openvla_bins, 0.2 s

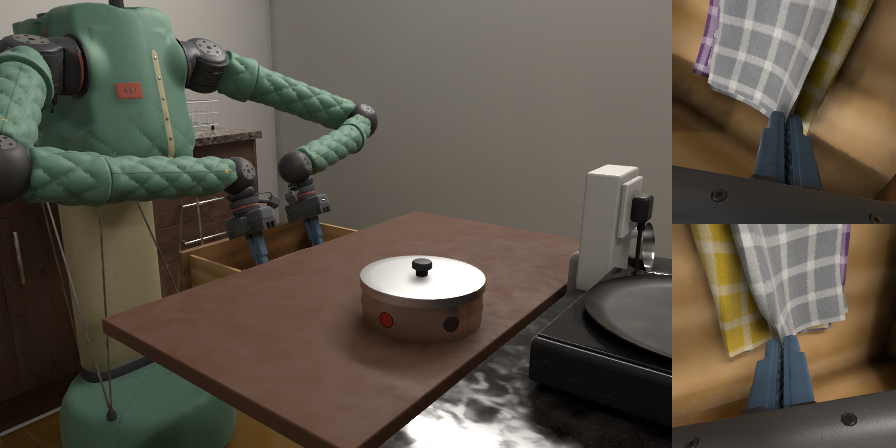R -168 91 1290, 28 96 1, 81 -23 -54, 2. L -47 52 1483, 29 96 1, -81 24 54, 2. Base. Camera 1146, -2 -97 -26

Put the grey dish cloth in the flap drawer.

126 131 130 129 128 127 7 127 131 130 129 130 128 7 128 128 128
